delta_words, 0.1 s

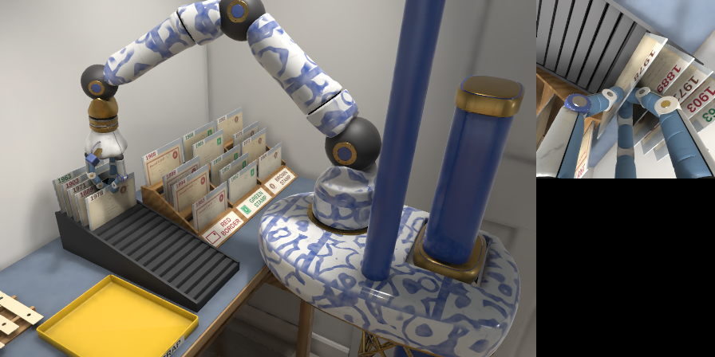R -356 529 925, -6 100 3, -87 -7 49, 3, tips 0 -11 147, 6 4 147, -8 4 147. Base. Camera 704, 2 47 88, 100 -3 0

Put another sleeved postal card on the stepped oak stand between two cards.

R right 1 up 25 near 1 tipaway 0 close 3t500512494i491494493m512493493 B500500500
